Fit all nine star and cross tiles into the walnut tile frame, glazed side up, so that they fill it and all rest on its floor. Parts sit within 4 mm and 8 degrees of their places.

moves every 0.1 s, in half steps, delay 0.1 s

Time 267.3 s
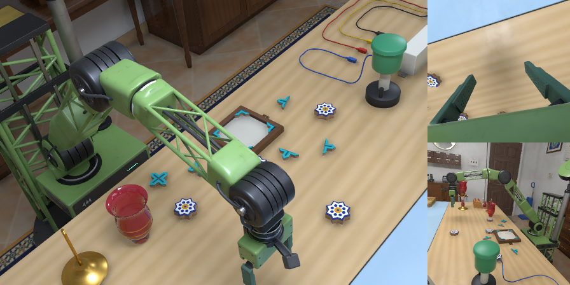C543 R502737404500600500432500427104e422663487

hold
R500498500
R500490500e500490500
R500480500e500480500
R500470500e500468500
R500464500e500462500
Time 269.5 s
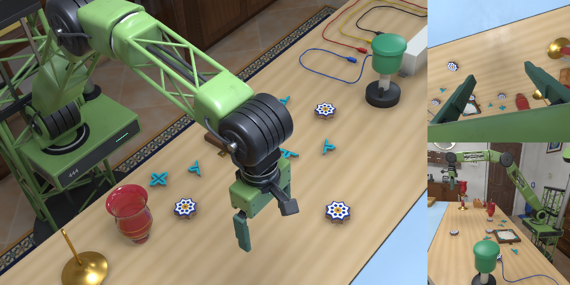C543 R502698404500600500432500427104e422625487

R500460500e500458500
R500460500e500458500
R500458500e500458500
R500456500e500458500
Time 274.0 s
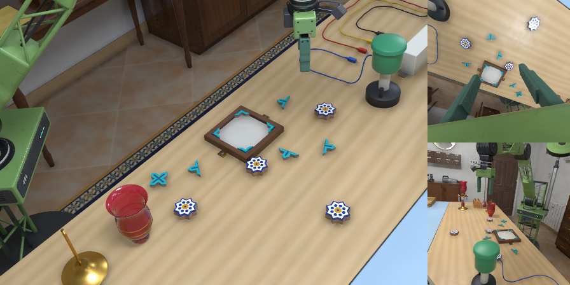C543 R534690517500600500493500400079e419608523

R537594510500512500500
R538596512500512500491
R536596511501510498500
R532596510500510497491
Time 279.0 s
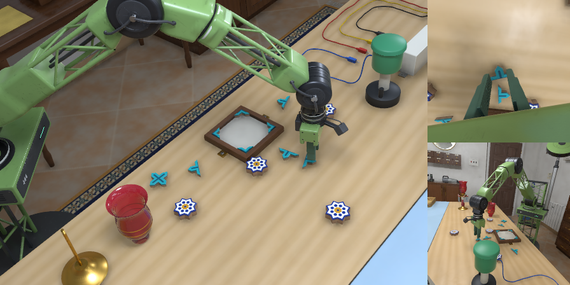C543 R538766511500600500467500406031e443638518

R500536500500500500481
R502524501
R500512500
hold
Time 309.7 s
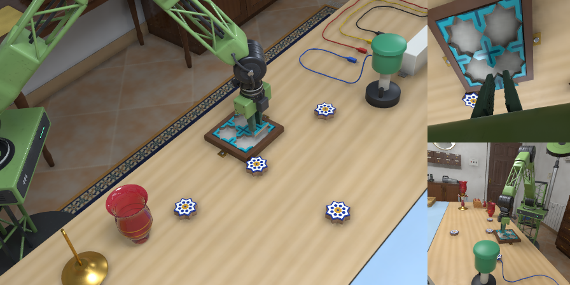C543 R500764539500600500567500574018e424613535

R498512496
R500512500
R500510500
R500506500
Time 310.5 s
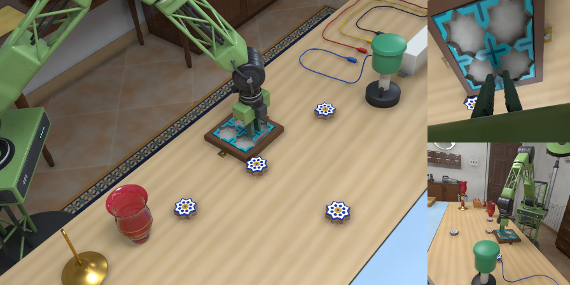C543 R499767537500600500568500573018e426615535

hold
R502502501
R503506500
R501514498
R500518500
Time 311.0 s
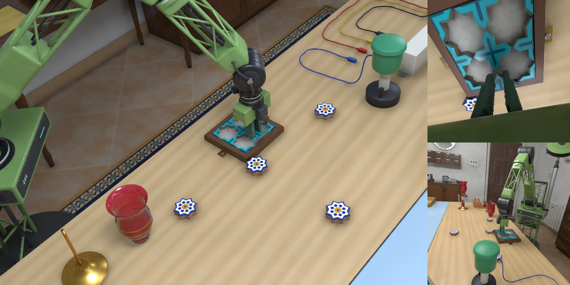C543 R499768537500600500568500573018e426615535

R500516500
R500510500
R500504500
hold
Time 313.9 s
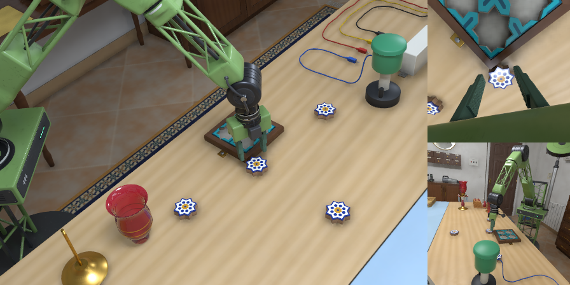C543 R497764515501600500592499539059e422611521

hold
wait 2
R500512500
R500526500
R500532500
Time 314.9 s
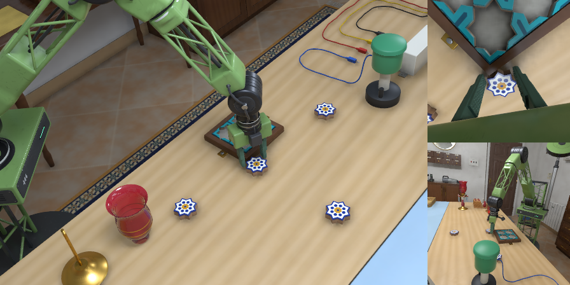C543 R496771515501600500592500539050e426615520

hold
hold
hold
R500484500
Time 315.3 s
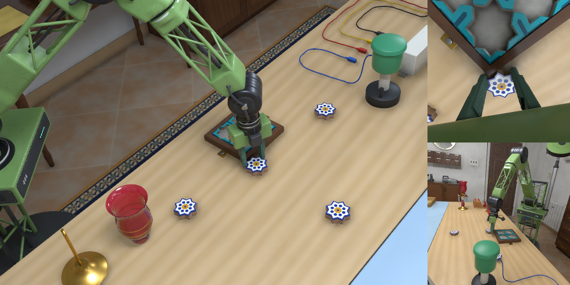C543 R496771515501600500592500539046e426615520

R500464503
R495448514500494500500
R487448528499484502500
R476458554499470502500
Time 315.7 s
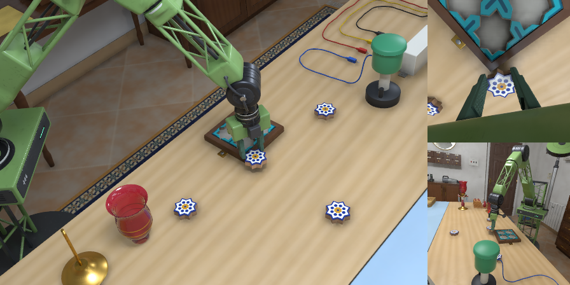C543 R496763517501600500591500542046e422611521

R467476574500460500500
R467494577500458500500
R471504565502464501500
R480512545502474501500
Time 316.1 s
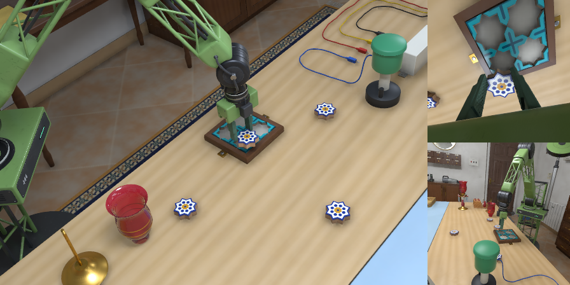C543 R489759532501600499575500566046e417605530

R489514526500484500500
R496514512
R499514504
R500512500
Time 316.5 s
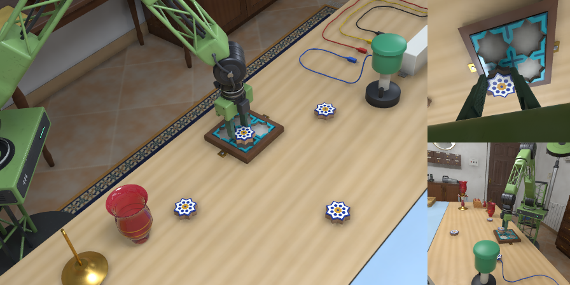C543 R487762537500600500568500573046e417606534

R500510500
hold
R498502499
hold
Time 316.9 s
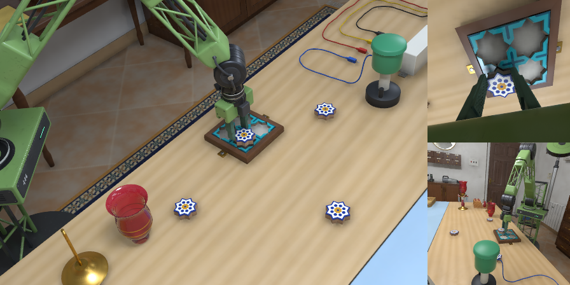C543 R487763537500600500568500573046e418607534

hold
hold
R500504500
R500508500
R500514500
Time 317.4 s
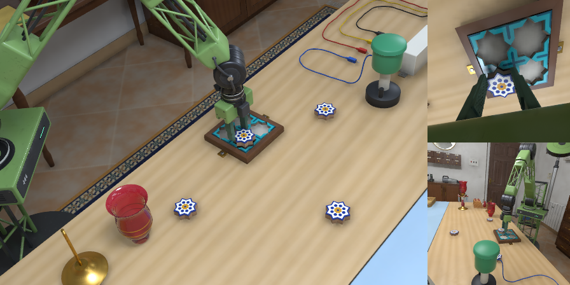C543 R487765537500600500568500573046e419608534

R500516500
R501514498
R501510498
hold
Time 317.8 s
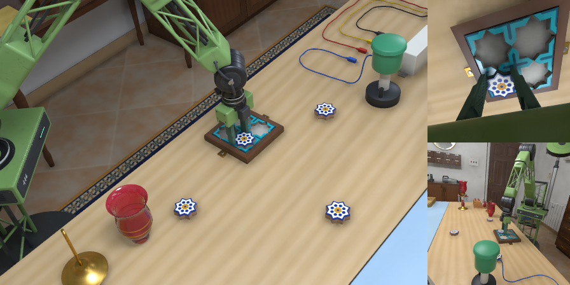C543 R487767537500600500568500573046e420609534

hold
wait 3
R502500501500500500510
R502500501500500500506
hold
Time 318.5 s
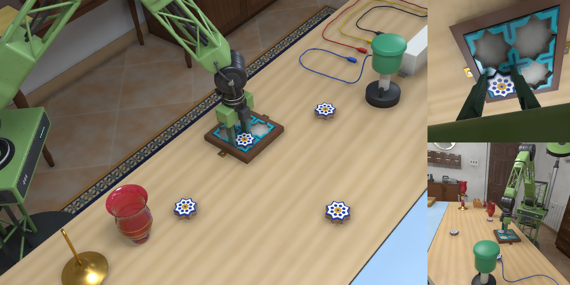C543 R487768537500600500568500573049e421609534

hold
R498492499
R500474500
R512464487500504500507
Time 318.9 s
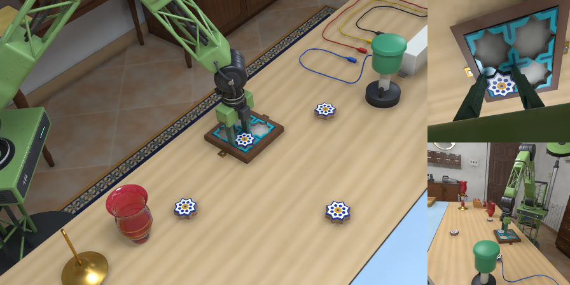C543 R487766537500600500568500573052e420609534

R534468463500510500500
R553480440502514501500
R564486428502518501500
R570488420500522500500
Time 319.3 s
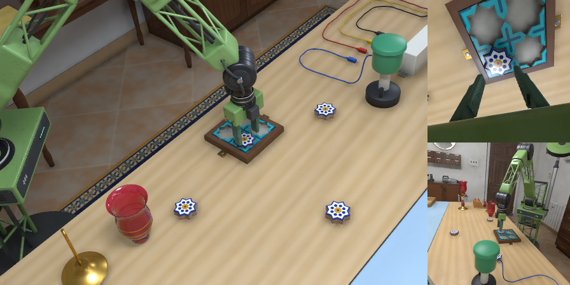C543 R495760528500600500574500568059e420608530

R571492418498522499500
R573496419498522499500
R574498417500522500500
R574500417500522500500
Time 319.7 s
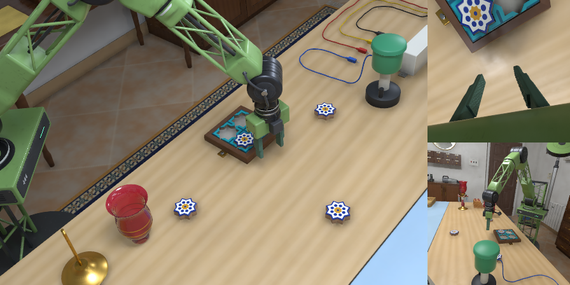C543 R511758510500600500584500554059e426615519

R574500417500522500500
R573502419498520499500
R573504419498520499500
R573504419498522499500
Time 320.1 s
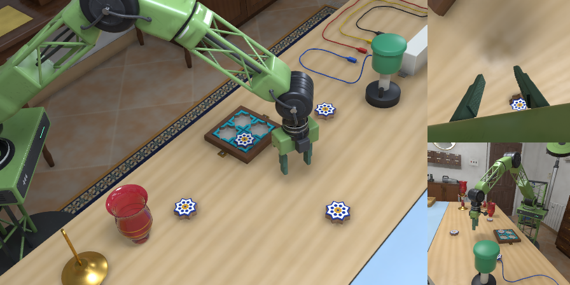C543 R527759492499600500591501540059e434626508

R573506419501522498500
R566510424501520498500
R556510435498518499500
R542512451498512499500
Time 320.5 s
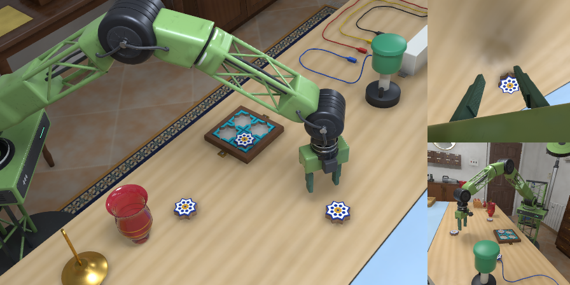C543 R541760475499600501597501525059e441640498

R528514468498508499500
R516516484
R508514496
R501510498
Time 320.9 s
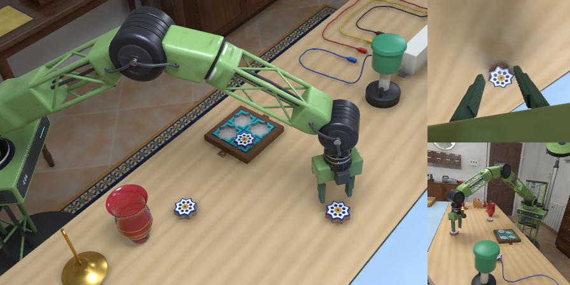C543 R547763469500600500598501520059e446649494

R500506500
hold
R499502502
hold
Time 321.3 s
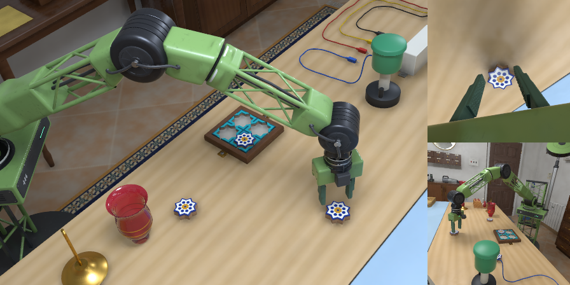C543 R547764469500600500598500520059e446650494

R500500500
hold
R500508500
R497520500
R497530500
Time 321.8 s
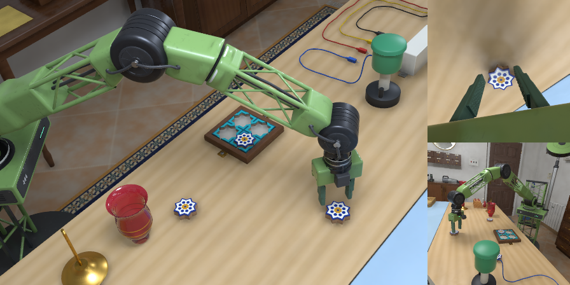C543 R547765469500600500598500520059e446650494

R500528500
R500520500500502500478
R500510500
hold
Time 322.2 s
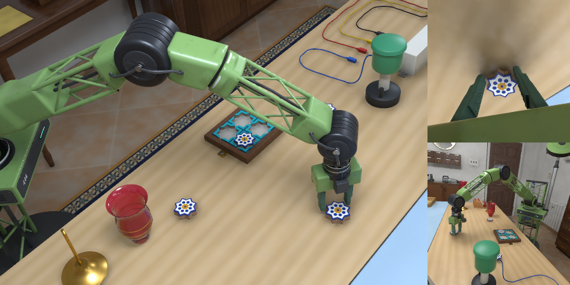C543 R546771469500600500598500520052e447653494

hold
hold
hold
R500482500
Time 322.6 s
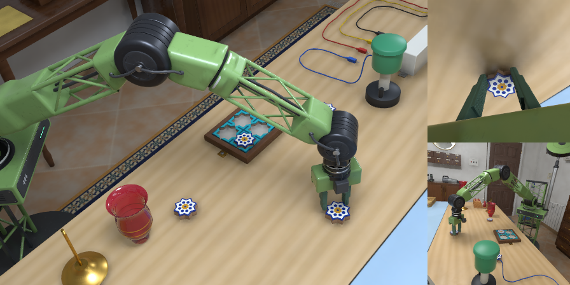C543 R547771469500600500598500520046e447653494

R499464504
R490450520501506498500
R480454542500514500500
R464464570500524500500
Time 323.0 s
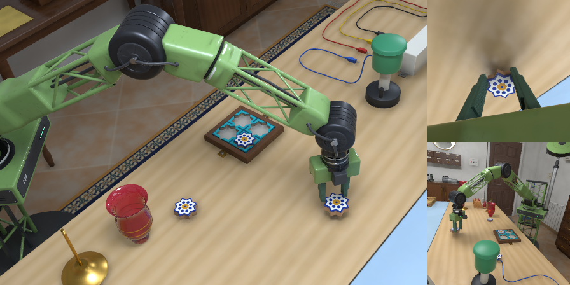C543 R545763472500600500599500516046e445649495

R456476589500530500500
R450484597502532501500
R451490600500534503500
R451492600500534503500
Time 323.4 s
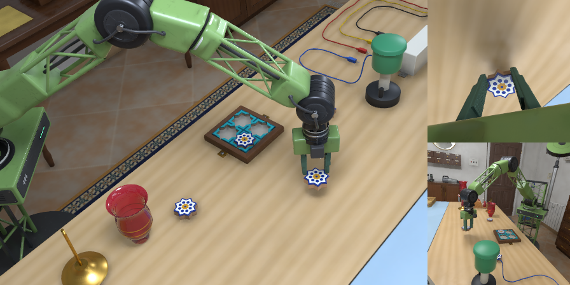C543 R536759491500600500600500494046e439635505

R451492600500534500500
R449494599500534500500
R449494599500534500500
R452496598502534501500
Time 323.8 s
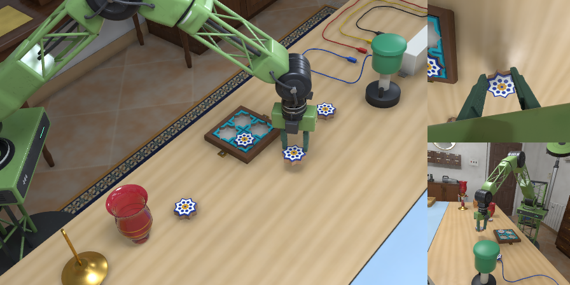C543 R525757513500600500595500469046e434625518

R451496600502534501500
R451500600502532501500
R450500597500532500500
R457504585500530500500
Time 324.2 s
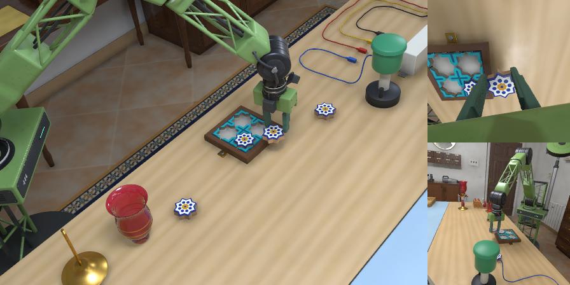C543 R514757535500600500584500446046e428618531

R465504573500524500500
R476506551502516501500
R484510533502510501500
R492514514500506503500
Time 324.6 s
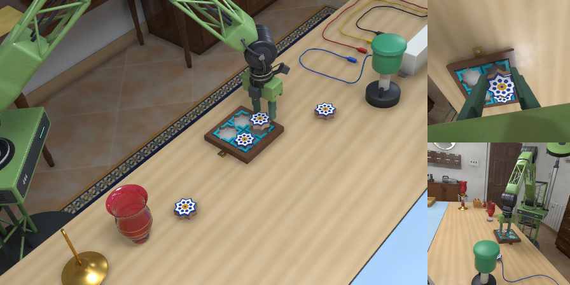C543 R508758548501600500574500433046e425614541

R497512505
R500510500500500500500
R500508500
R500504500
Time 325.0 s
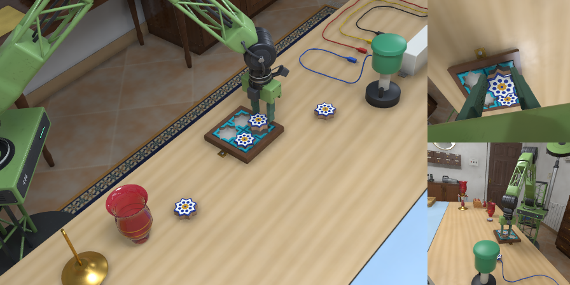C543 R507761550500600500573500432046e426615542

R501504498
hold
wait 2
R500502500500502500500
R502506501
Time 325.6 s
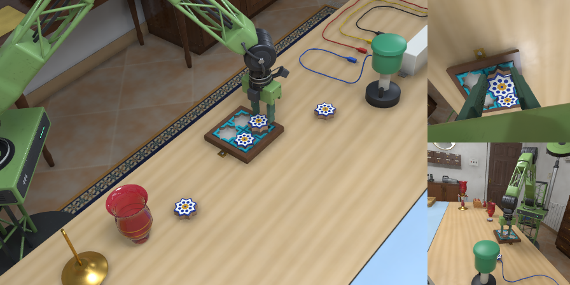C543 R507762550500600500573500432046e426616542

R502516501
R500522500
R500522500
R500514500
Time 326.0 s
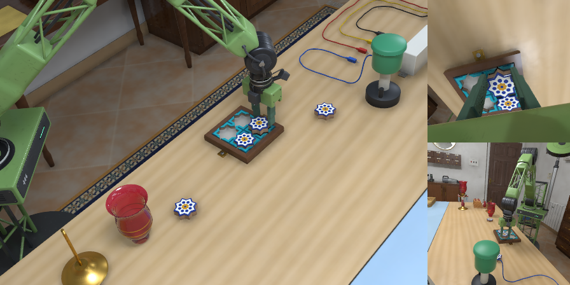C543 R507765550500600500573500431046e428618542

R500510500
R500508500
hold
hold
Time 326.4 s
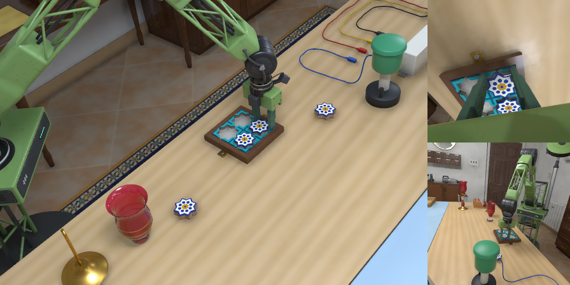C543 R507768550500600500573500431046e429619542

R500500500500500500510
R500500500500500500506
hold
hold
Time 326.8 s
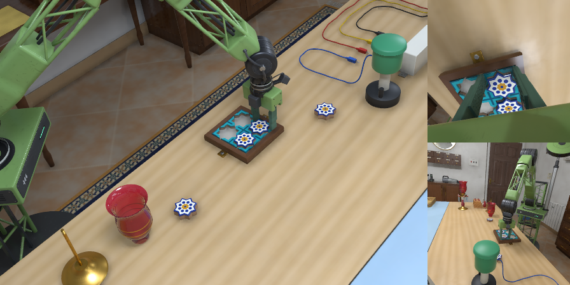C543 R507768550500600500573500431055e429619542

R500498500
R500482500
R506464502500502500507
R533460506
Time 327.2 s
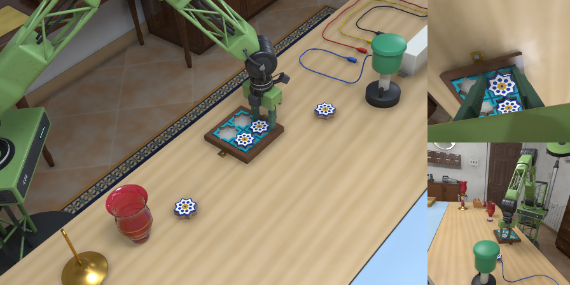C543 R507765550500600500572500431052e427617542

R565470512500502500500
R592482516500504500500
R604488520500506500500
R611498520498506499500
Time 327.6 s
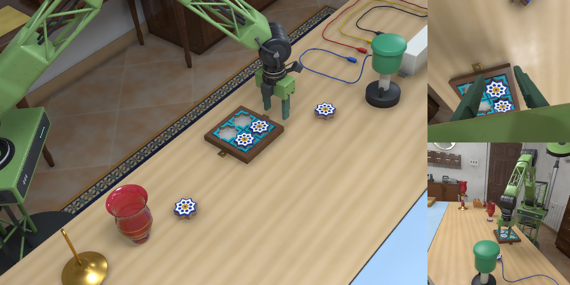C543 R519759552500600500571500430059e431622543

R611504520498504499500
R598508518501504498500
R578514514501504498500
R553516511
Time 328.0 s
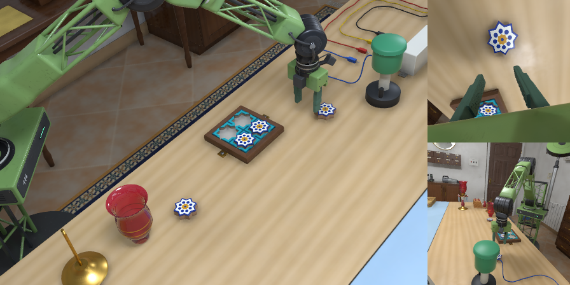C543 R542759556499600500568500427059e443638545

R531520508
R513516502
R504514501
R500510500
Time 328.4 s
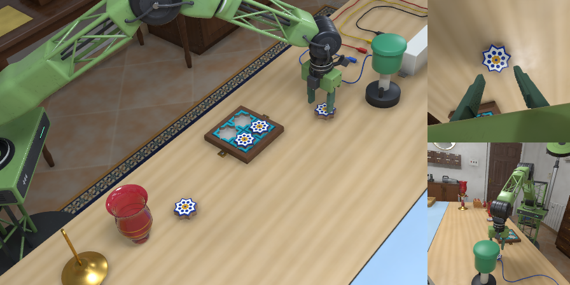C543 R550763558500600500568500426059e448647546

hold
hold
R500500500
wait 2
R500514500
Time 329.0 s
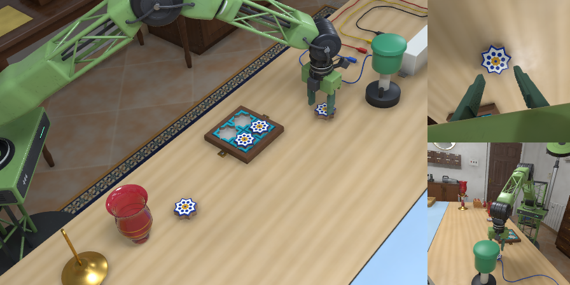C543 R550764558500600500568500426059e448648546

R499526502
R500532500
R500526500500500500478
R500516500
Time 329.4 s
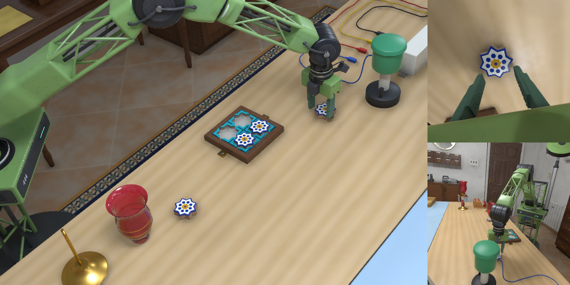C543 R550768558500600500568500426059e449650547

R500506500
R500500500
hold
hold
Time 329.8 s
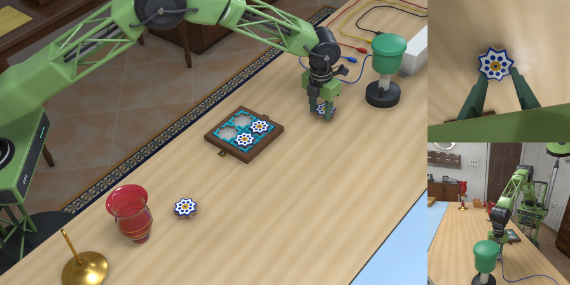C543 R550771558500600500568500426046e450651547

hold
hold
R500482500
R496462499
R478450499
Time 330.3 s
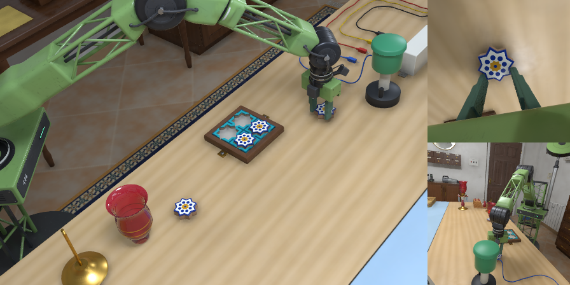C543 R550770558500600500568500426046e449650547

R456452496
R427460495500498500500
R404472493500496500500
R393484492499496502500
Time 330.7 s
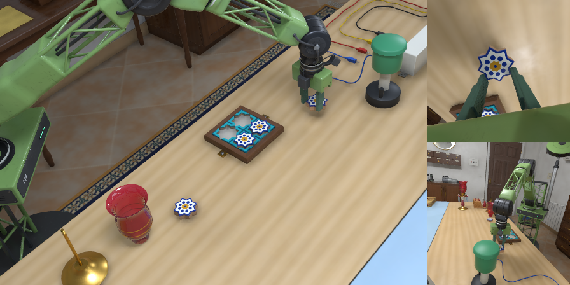C543 R541760557501600500568500427046e442637546

R391488491499496502500
R390492493500496503500
R390494493500496503500
R391496491502496501500
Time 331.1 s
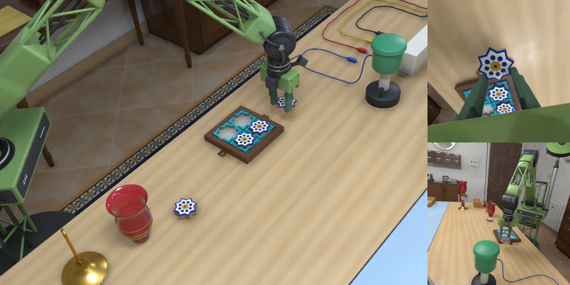C543 R518757555501600500570499429046e429620545

R393498492500496500500
R404500493
R420506495499498502500
R445510495500498503500
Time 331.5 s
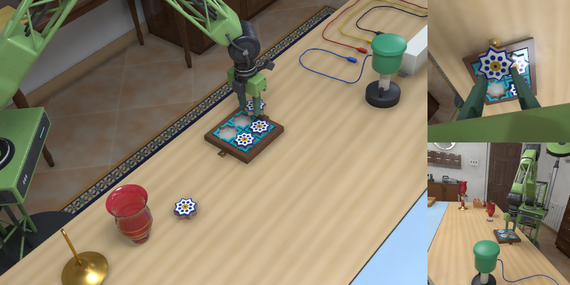C543 R495757554501600500572499431046e418608544

R465510497
R484512498
R496512499
R500512500
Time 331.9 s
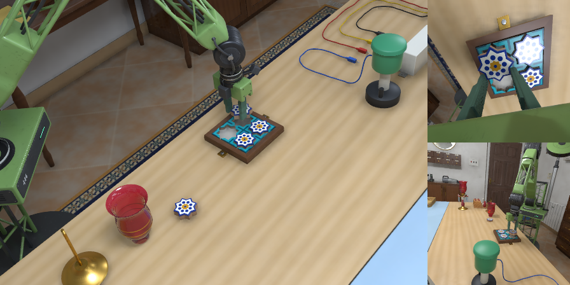C543 R486760553500600500573500431046e416605544

R500510500
R500506500
hold
hold
